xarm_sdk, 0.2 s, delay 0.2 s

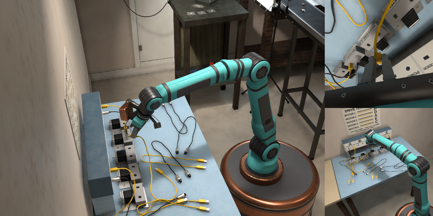R 833 68 168, 36 -17 -92, 64 76 11, 14. Base. Camera 1072 1379 1283, -23 -77 -59, -95 31 -4
arm.set_servo_cartesian([832.8, 68.4, 168.0, 172.9, 22.6, 137.3])
arm.set_gripper_position(106)
base.move(0.0, 0.0, 0.0)

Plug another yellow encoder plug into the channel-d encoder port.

arm.set_servo_cartesian([857.4, -45.3, 172.2, 175.7, 30.3, 165.0])
arm.set_gripper_position(0)
base.move(0.2, 0.0, 0.0)
